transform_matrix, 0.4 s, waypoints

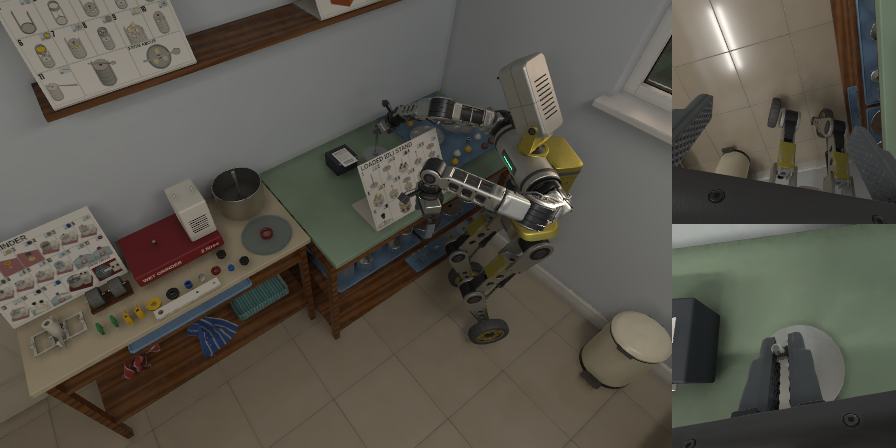R 485 -529 947, 39 -51 -77, -80 -60 0, 9. L 490 231 1166, 0 0 -100, 0 -100 0, 110. Base. Camera 839 1038 2154, -6 -64 -76, -99 12 -3
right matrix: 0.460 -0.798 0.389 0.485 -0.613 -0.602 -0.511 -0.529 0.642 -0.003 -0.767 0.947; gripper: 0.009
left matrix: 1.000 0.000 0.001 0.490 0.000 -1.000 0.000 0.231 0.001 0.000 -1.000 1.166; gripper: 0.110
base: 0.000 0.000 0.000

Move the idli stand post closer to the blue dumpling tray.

right matrix: 0.533 -0.716 0.451 0.454 -0.551 -0.698 -0.457 -0.556 0.642 -0.005 -0.767 0.980; gripper: 0.000
